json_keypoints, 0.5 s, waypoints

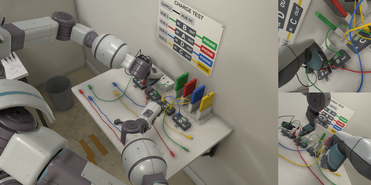R 608 -128 900, 56 14 -82, 79 20 57, 10, tips 24 37 133, 26 80 135, 9 54 93. L 734 86 871, 1 38 -93, -100 2 0, 0, tips 24 -51 152, 28 -72 154, 9 -54 93. Base. Camera 73 -696 1882, 41 55 -73, 80 -60 0
{"right": {"points": [541.7, -145.6, 998.5, 596.4, -131.3, 891.6, 620.4, -125.3, 908.9], "thumb": [23.8, 36.7, 133.1], "index": [26.2, 80.2, 135.4], "middle": [8.8, 54.2, 92.5]}, "left": {"points": [733.7, 41.3, 982.0, 724.4, 86.7, 870.9, 744.4, 86.3, 870.9], "thumb": [24.0, -50.6, 152.1], "index": [27.6, -71.5, 153.6], "middle": [8.8, -54.2, 92.8]}, "base": [0.0, 0.0, 0.000]}

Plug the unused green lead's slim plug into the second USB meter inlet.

{"right": {"points": [542.5, -146.1, 998.3, 596.6, -131.4, 891.1, 620.6, -125.4, 908.3], "thumb": [23.8, 36.9, 133.0], "middle": [8.8, 54.8, 92.0]}, "left": {"points": [730.8, 36.6, 978.6, 720.1, 81.6, 867.4, 740.1, 81.9, 867.4], "thumb": [25.0, -60.4, 149.3], "index": [28.1, -63.0, 150.5], "middle": [8.8, -54.0, 92.7]}, "base": [-0.1, -0.1, 0.000]}
